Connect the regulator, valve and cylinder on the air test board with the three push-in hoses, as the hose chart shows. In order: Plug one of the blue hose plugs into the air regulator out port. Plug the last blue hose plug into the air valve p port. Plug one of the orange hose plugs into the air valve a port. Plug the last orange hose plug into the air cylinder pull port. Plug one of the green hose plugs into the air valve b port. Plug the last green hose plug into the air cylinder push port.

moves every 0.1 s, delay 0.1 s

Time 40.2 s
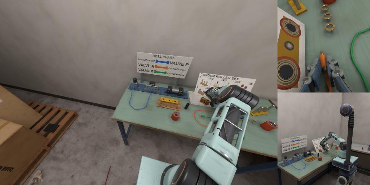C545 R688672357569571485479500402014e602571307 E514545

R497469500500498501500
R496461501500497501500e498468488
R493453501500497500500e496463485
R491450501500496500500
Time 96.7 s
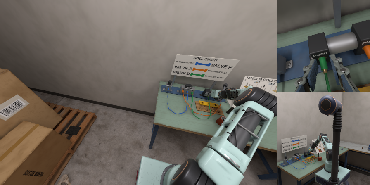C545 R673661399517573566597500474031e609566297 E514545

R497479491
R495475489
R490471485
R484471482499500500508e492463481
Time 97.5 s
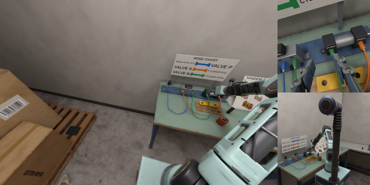C545 R661639385518573566597499474044e603540284 E514545

R468478478
R473481482
R482487487499500501500
R489493492
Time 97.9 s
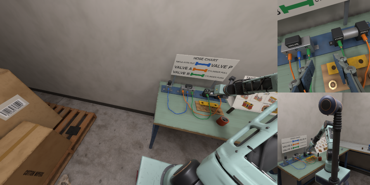C545 R648629376517574565597499475048e595525275 E514545

R495498497
hold
hold
hold
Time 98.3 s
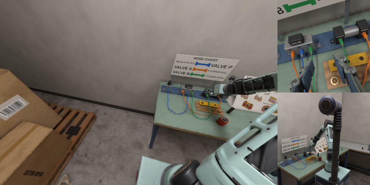C545 R646628375517575565597500475048e592523274 E514545

hold
hold
hold
hold
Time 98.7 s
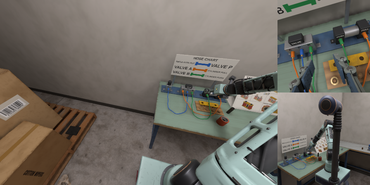C545 R646628375517575564597500475048e592523274 E514545

hold
hold
hold
hold
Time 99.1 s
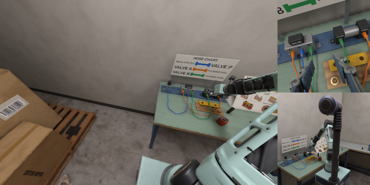C545 R646628375517575564597500475048e592523274 E514545

done
